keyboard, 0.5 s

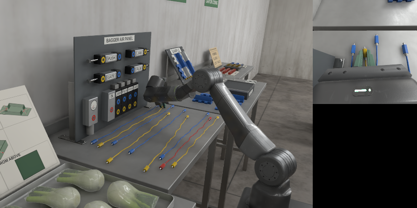R 70 519 1685, 24 71 67, 94 0 -33, 12. Base. Camera 538, 2 29 96, 100 -6 0

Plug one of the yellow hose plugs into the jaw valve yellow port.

> d16 r61 s65 q16 x12
